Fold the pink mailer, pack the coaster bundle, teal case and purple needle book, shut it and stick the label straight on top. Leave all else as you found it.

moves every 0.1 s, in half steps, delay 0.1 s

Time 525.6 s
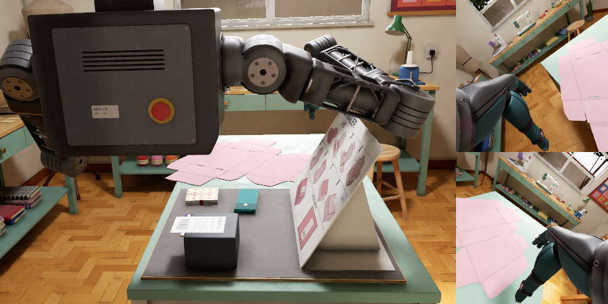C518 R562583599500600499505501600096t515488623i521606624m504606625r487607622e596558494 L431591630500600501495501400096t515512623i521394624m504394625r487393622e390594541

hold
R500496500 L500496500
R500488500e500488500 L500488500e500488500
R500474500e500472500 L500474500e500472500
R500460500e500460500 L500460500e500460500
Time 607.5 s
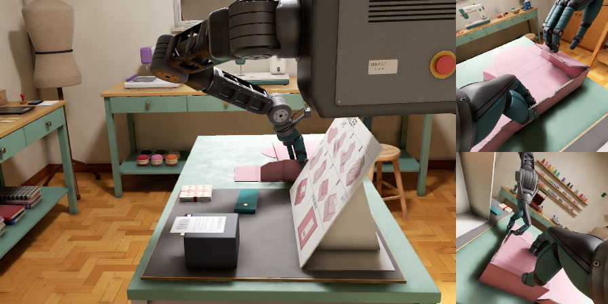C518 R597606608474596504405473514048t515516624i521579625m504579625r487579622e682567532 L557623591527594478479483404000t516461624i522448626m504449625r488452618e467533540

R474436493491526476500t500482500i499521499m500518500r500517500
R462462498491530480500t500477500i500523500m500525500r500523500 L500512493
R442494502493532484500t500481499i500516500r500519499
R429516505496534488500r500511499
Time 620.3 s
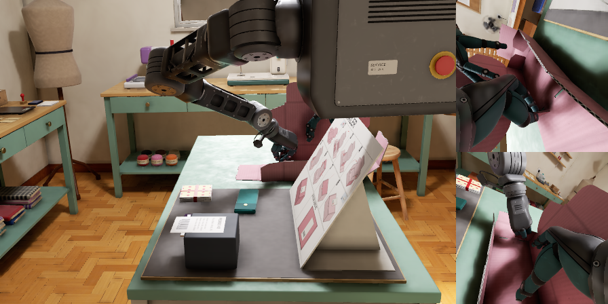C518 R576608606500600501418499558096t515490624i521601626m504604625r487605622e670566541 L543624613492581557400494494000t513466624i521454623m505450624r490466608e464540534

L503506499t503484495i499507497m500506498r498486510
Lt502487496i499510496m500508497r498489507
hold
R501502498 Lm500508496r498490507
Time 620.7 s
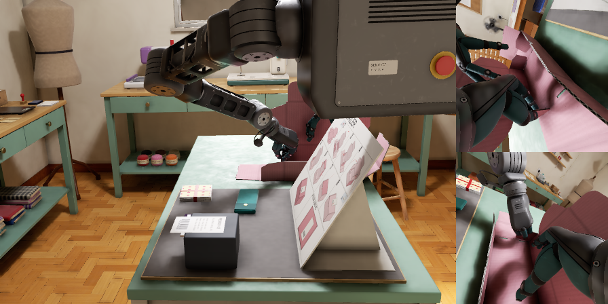C518 R576608606500600500418500558096t515490624i521601626m504604625r487605622e670566541 L543623614492581558400494494000t513463624i522451625m504447626r490462613e463540534

R501496498 Li498509496r499491506
R492482498500502500500
R469456500502508501500
R444434503502516504500
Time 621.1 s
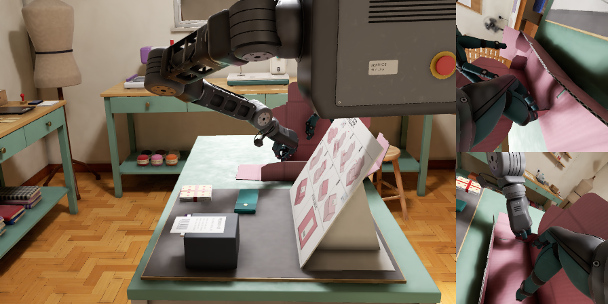C518 R575605606500600501419500559096t515490624i521601626m504604625r487605622e670566541 L544623614492581558400494494000t513463624i521451624m504448625r490463612e463540534

R425428508504520505500
R423438514504520505500
R445460532502514504500
R476480551502508501500
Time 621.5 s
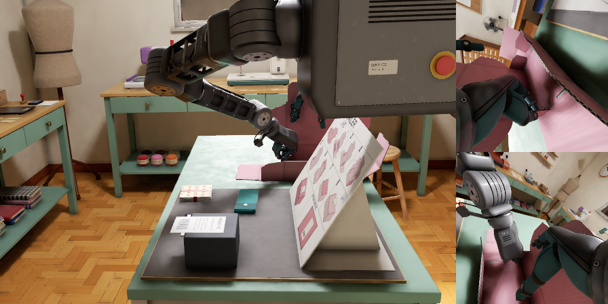C518 R560591608497600503428496569096t515490624i521601626m504604625r487605622e659565547 L543623614492581558400494494000t513464624i521451624m504448625r490463612e463540534

R498496564 Lt502487495r499492506
R505508569
R508516568
R506514544 Lt502488496r499493505
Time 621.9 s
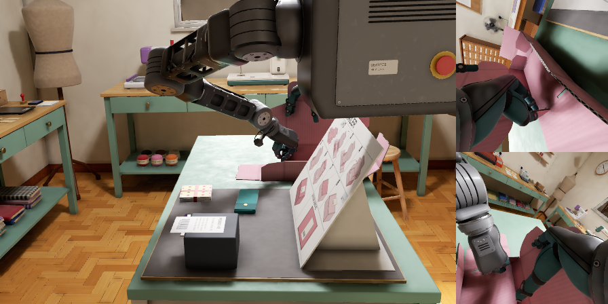C518 R559591621497600504429495570096t515490624i521601626m504604625r488604622e651561551 L544623614492581558400494494000t513464624i521451624m504448625r490463613e463540534

R501502479 Lr499495504
R501488426502500501500t500511501i500495500m500492500r499493500
R518488410505498503500t500515501i500492500m500488500r499489500
R545492427507496507500m500488500r500489500e578520461
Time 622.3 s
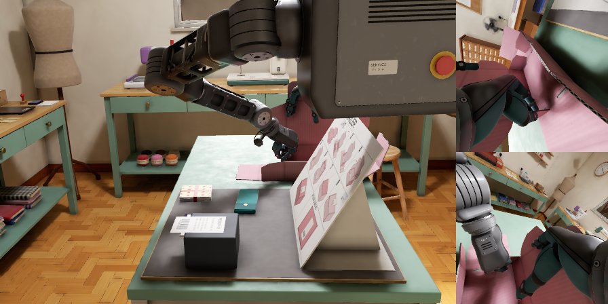C518 R559590615496600505429494570088t515495624i520597627m504600625r488600622e652562550 L543623614492581558400494495000t513464624i521452624m504448625r490464612e463540534

R577498451511494509500t500510500m500488500r500489500
R600504467516490512500t500511500i501495499m500488500r500489500
R610506474518488513500t500510500i500491499m500488500r500489500
R612508475518488513500t500503500i500491500m500495500r500496500
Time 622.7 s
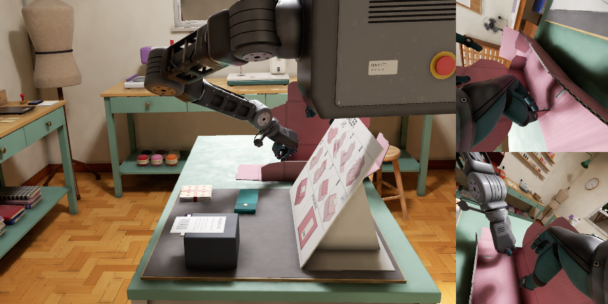C518 R576590607488598514426482565062t515510625i521590626m504584625r488585622e672566540 L544623614492581558400494495000t513465624i521452624m504448625r490464612e463540534

R611508476517490515500t500502500i500491500m500496500r500495500
R611512476517488515500t500502500i500495500
R609516480517486518500t500498500i500500499m500499500 Lt503487496i499507497m501506497r499494504
R600522482517486518500t500505499i500498499m500497499
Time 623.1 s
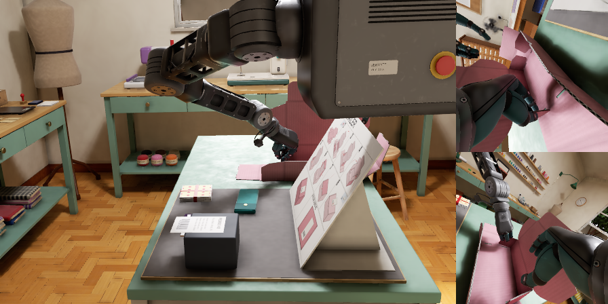C518 R598591603476594525424466555051t515514625i521580626m504579625r488579622e696560524 L544623614492581558400494495000t513465624i521452624m504449625r490464612e463540534

R580524488513490517500t500500499i500499500m500499500
R561522496509492515500t501507499i500495500m500498500e534464464
R552520499509492512500t500499500i500499500m500501500e515496464
R551524496509492512500e500526453
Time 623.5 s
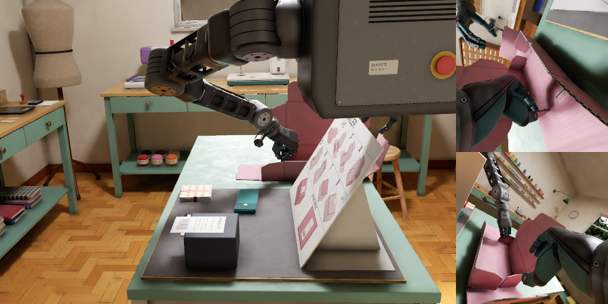C518 R614595601463588531425452546046t515517624i521577625m504577625r488579622e709548513 L544623613492581558400494495000t513465624i520452624m504449625r490464612e463540534

R557528495509490515500e487552441
R562532494511488516500t500499500
R564542495512488519500
R558564498512486519500
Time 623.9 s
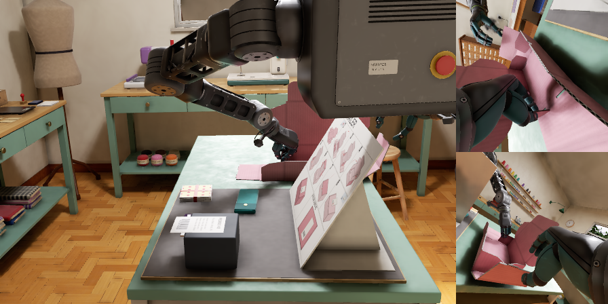C518 R626601601451581533428441537048t515515624i521578625m504579625r488579622e708557501 L543623613492581558400494495000t513465624i520452624m504449625r490464612e463540534

R542586500511484516500
R527602502508484514500
R516594505505486510500
R506558501
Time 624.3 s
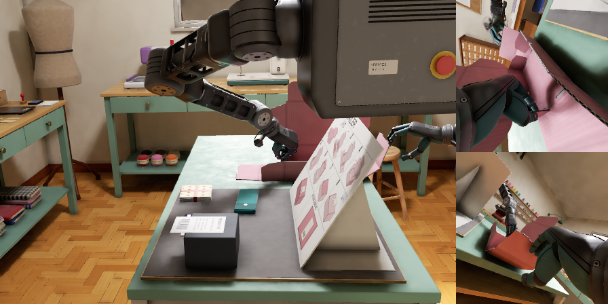C518 R633619601438571532433430525048t515515624i521578625m504579625r488579622e696572498 L543623614492581558400494495000t513465624i520452624m504449625r490464612e463540534

R503520499500496500500
hold
R502500501
hold
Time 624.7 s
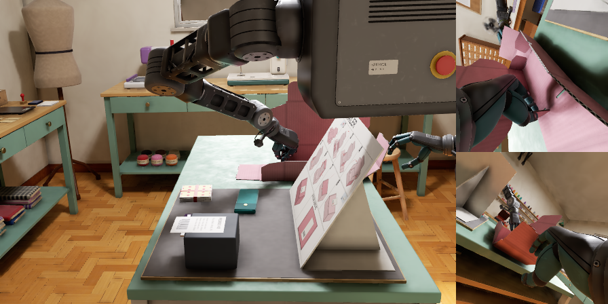C518 R634623601436570531433429523048t515515624i521578625m504579625r488579622e691576501 L544623613492581558400494495000t513465624i520452624m504449625r490464612e463540534

R496498502500498500500 L498510499
R487492510501486503500 Li500506497r499493505
R472484518502480504500 L498512499
R456474518501484503500 L498514499
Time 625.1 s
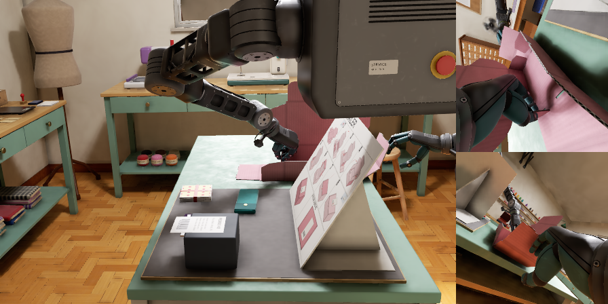C518 R632622602434570527433428518048t515515624i521578625m504579625r488579622e690576504 L544624613492581558400494495000t513465624i521452624m504449625r490464611e463540534

R445472509e498498515
R444472503e501498506
R443472505499500497500
R438476506500500493500
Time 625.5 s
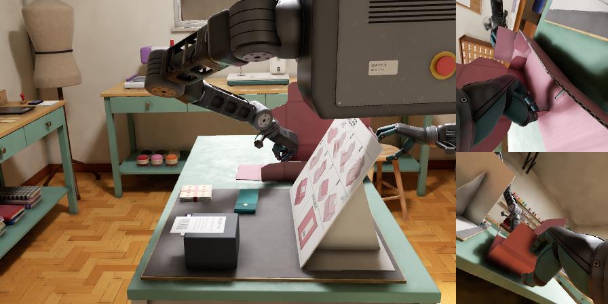C518 R621616604432569524432428515048t515515624i521578625m504578625r488579622e688576509 L544624613492581558400494495000t513465624i521452624m504449625r490465611e463541534

R435484507498500487500
R435492507495500481500i500501501
R438496506493500472500
R445502506491500469500e516468543
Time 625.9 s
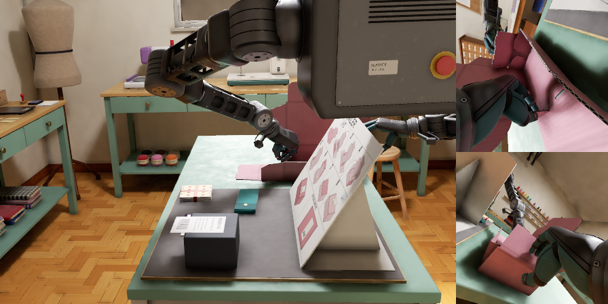C518 R607614605440577522424437517048t515515624i521577625m504578625r488579622e687575512 L544624613492581558400494495000t513465624i521452624m504449625r490465611e463541534

R456506503492500467500
R468516502493500465500i501503500
R478522501493500470500
R488518500494500482500
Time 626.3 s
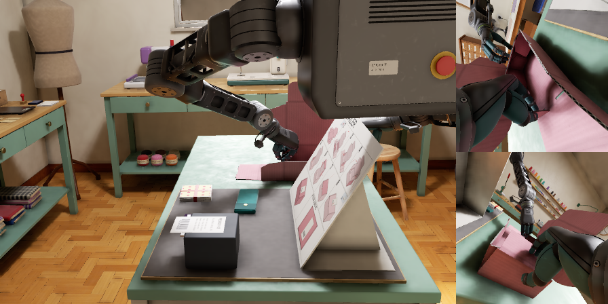C518 R600616606460590518412457519048t515515624i521577625m504578625r488579622e690568521 L544624613492581558400494495000t513465624i521452624m504449625r490465611e463541534

hold
R498510496499500497500
R498510496
Ri500502500
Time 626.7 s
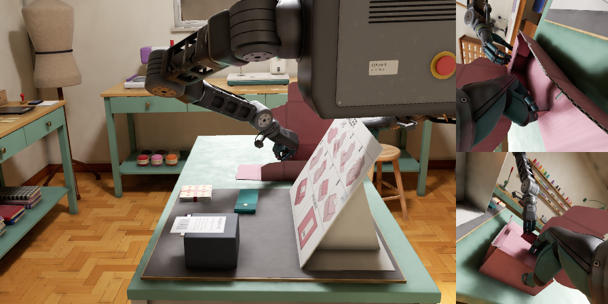C518 R600617606465592517410462520048t515515624i521578625m504578625r488579622e690566524 L544624613492581558400494495000t513465624i521452624m504449625r490465611e463541534

Lt502491498i499504499m500504499r499495504
Ri500502501 L494510499t501498500i500501500m500501500r500499501
L493508500t500502500i500499500m500498500r500498500
L493508500t500503500i501496500m500496500r499496501
L494504501t501506499i500490500m500490500r498490504
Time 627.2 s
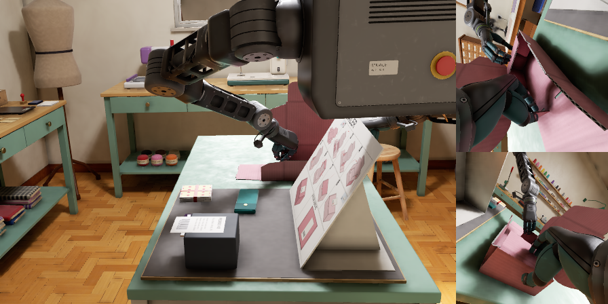C518 R600617606465592517410462520049t515515624i521579626m504578625r488579622e690567524 L543624613492581558400494495002t512467625i521452624m504448625r491465610e463540534

L494502501t502515500i500480502m500484500r497473509
L494502501t502511500i500482501r498467511
L497502498t501505500m500490500r501468508
Ri501499500 L498502496t501499500i500495500r503465507
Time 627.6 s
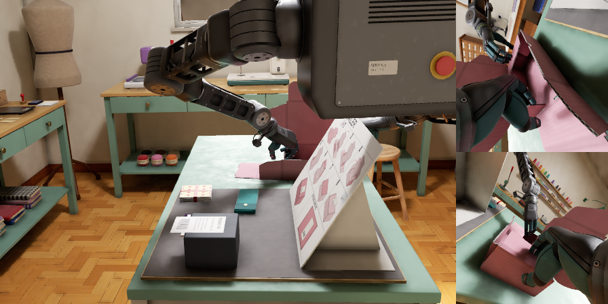C518 R599617606465592517410462520049t515515624i521580626m504578625r488579622e690567524 L542623614492581558400494494034t514479624i521431626m504430626r489447615e463539534

L499502497i500500499m500501499r503467506
Ri501498500 L499500497r503467505
L501498498t500499500i499508499m500508498r503468504
Ri501498500 L503494499493500503500i499511498m500510497r502470503
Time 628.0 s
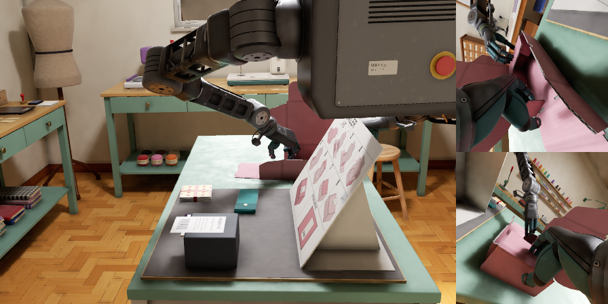C518 R599617606465592517410462520049t515515624i521580626m504579625r488579622e690567524 L542622614492581558400495494042t515477624i522421626m504421627r490435618e462539534

Ri500498500 L504484500483500501500i499513498m500513497r501471503
L503474502473500502500i499515498m499516496r500471503
L502466504466500502500i499516498m499518495r499470503
L504466500462498500500i499515498m500519495r499470503e521468527
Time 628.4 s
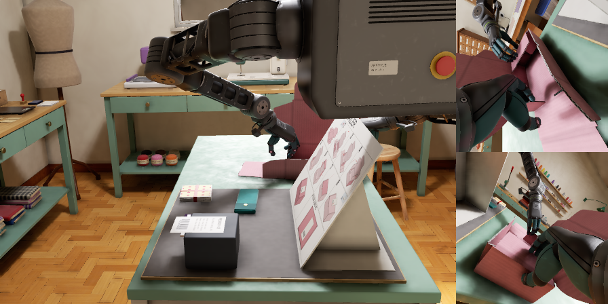C518 R599617605465592517410462520049t515514624i521578626m504579625r488579622e690567524 L541619614491588547400493493040t515477624i522424626m504420627r490432619e464533537

L506462499462494498500i499514497m500521494r499470503e518476520
Rt500502501 L504458493463490496500i499512497m501523493r497469502e512480515
L504458490464486497500m501525492r497469502
Rt500504500 L503462488467482496500i500499501m501527491r496471501
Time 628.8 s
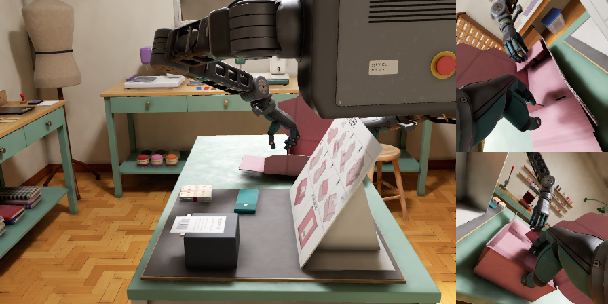C518 R600617605465592517410462520050t515513625i521578626m504579625r488579622e690566524 L542612613491597521401494489033t515477624i521438623m503419627r488429621e466528541

L506470487474478493500i500492502m501529490
Rt500505500i499500500 L507480481477474491500i500491502m501530489r497472500
L509488477483470490500m502531488
Rt501505500i499500500 L512494477486468489500m502531487
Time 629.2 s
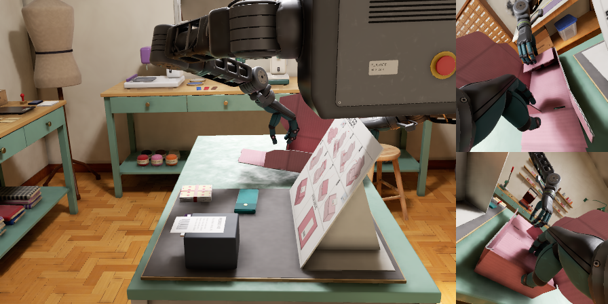C518 R600617605465592517410462520050t514513625i521578625m504579625r488579622e690566524 L542607609494600502404495472035t515477624i521431625m504423627r486429622e466526541

Rt501505499 L512498477488468488500m500521490r501482500
L509500477488466488500m499489506r502514500e486484492
L507502476488466488500m499481509r502520500
L509500477488466488500m500482508r502518500
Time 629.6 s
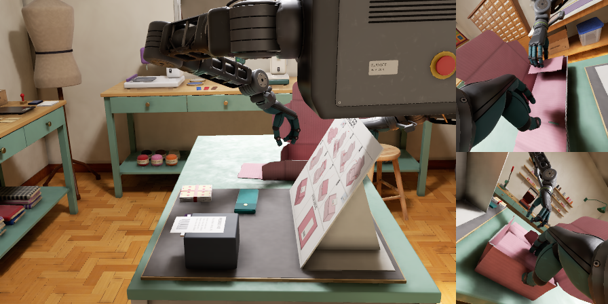C518 R599617605465592517410462520048t515516624i520580626m504579625r488579622e690567524 L545607604503600493413500450025t515477624i521430625m504444620r486411623e463524539

Rt501502500i501497499m499499501 L510502476488466488500m500490503r501513499
L509500477488464488500
Rt501501500 L507502476488464488500m500498501r500505499
Ri500498500 L507502476488464488500
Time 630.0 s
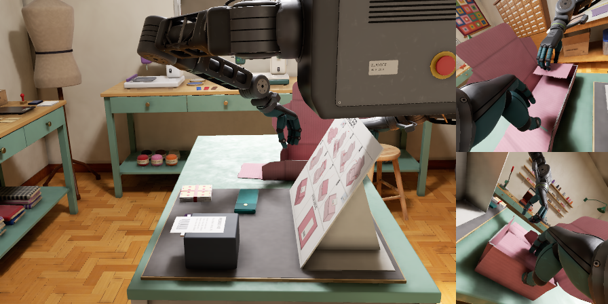C518 R599617605465592517410462520047t515517624i521578625m504579626r488579622e690567524 L547607599514598488429502430032t515477624i521430625m504430625r487428622e461521537

Rm500498500 L509502477487464490500
L507502476487464490500
Rt501500500 L510502476488464488500
L508502475488464488500
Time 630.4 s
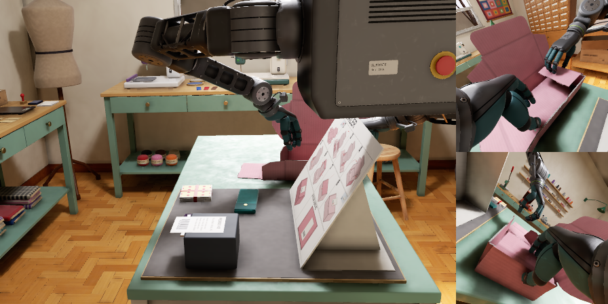C518 R599617605465592517410462520047t515516624i521578625m503579626r488579622e690567524 L550607594525596485449500414032t515477624i521430625m504429625r487429622e458521535

Rm501498499 L508502475488464488500
L508502475488464488500
L508502475488464488500
Ri500499501 L509506477488466488500e493528481
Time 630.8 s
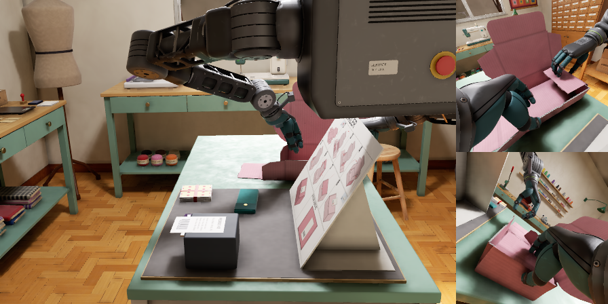C518 R599617605465592517410462520047t515516624i521578625m504578625r488579622e690567524 L552607589537592485472496404032t515477624i521430625m504429625r487429622e455529529

Rt500500501 L508522484490472489500e500530488
L506530490493478493500e504530493
Rt500499500m500501500 L503522495
hold
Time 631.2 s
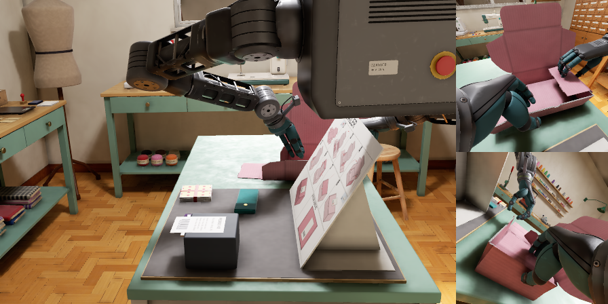C518 R599618605465592517410462520047t515516625i521578626m504577625r488579622e690567524 L554611586546588488490491401032t515477624i521430625m504429625r487429622e454535526

hold
Ri499499500 L500500500501500498500
hold
hold
Ri500499499 L502534504503506499500
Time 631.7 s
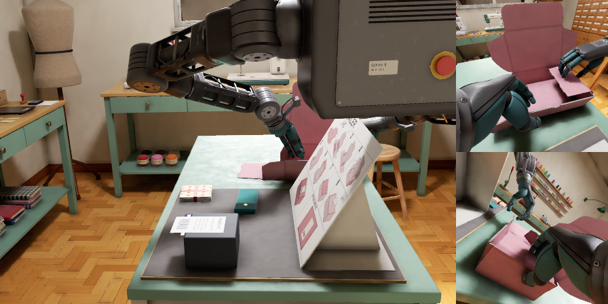C518 R599618605465592517410462520048t515515624i521578626m504578625r488579622e690567524 L554611586546588488490492401032t515477624i521430625m504429625r487429622e454536526

L504562509506510501500t500495500i500504500m500505500r500506500
L506556506504508500500
L504526505503504499500i500504500m500505500
L498510503t500496500i500504500m500505500r500506500
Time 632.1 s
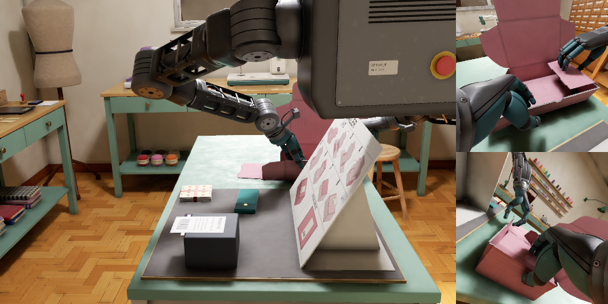C518 R599618605465592517410462520048t515515624i521579625m504578625r488579622e690567524 L555620588546588488486494401026t515473624i521433625m504433625r487433622e457540527

Rm499500501 L497506501t500496500i500504500m500505500r500506500
L500504500t500496500i500504500m500505500r500506500
Lt500496500i500504500m500505500r500506500
L500504500t500496500i500504500m500505500r500501500
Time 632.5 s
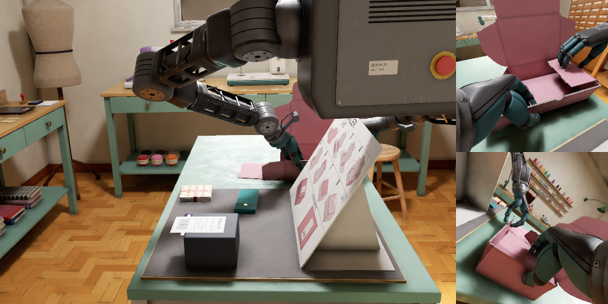C518 R599618605465592517410462520048t515515624i521578625m504579625r488579622e690567524 L555622588546588488485495401016t515469624i521437625m504439626r487439622e457541527

Lt500496500i500504500m500505500
Ri500500501 L501504498t500496500i500504500m500501500
L501504498t500496500i500504500
Rm501500500 L501506498t500495500i500505500m500500499
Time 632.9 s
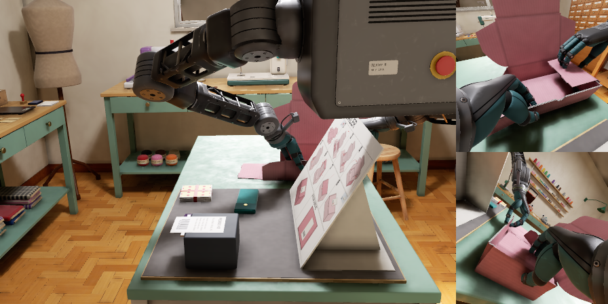C518 R599617605465592517410462520048t515515624i521578625m504579626r488579622e690567524 L555622588546588488485495401007t515464624i521442625m504442626r487440622e457541527

Rm501499499 Lt500495500i500505500
Lt500495500i500499500
L498502499t500496498i500504498m500502499r500502499
Lt501486494i499510496m500505498r501503499
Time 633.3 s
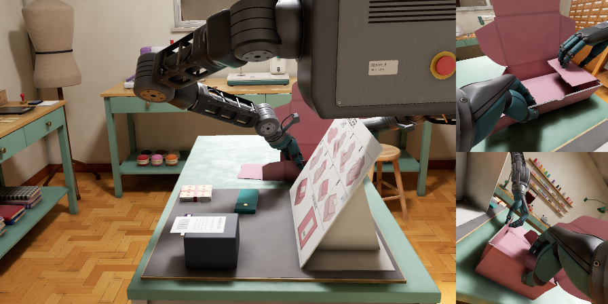C518 R599618605465592517410462520048t515515624i521579626m504578625r488579622e690567524 L555623588546588488485495401002t515460625i521445626m504442625r487440622e458542527

Lt503477489i499516494m500508497r501504498
Ri500499499 L501500498t503475488i499517493m500508497
L508498484497488501500t503475488r500503499
Ri500498499 L513494471496478500500r500502500
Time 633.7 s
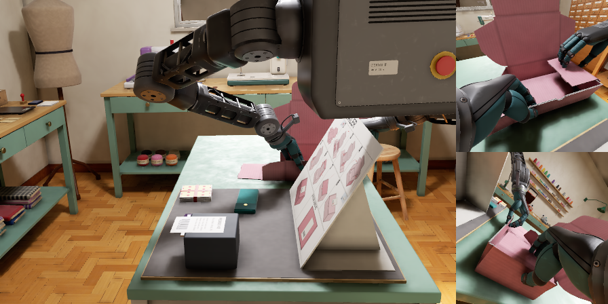C518 R599618605465592517410462520048t515515624i521579625m505578625r488579622e690567524 L555623588546588489486495401000t515458624i522446625m504444625r488442621e458542527

Rm499501501 L510496476497482501500m501507497
hold
L499498502
Lr500503499
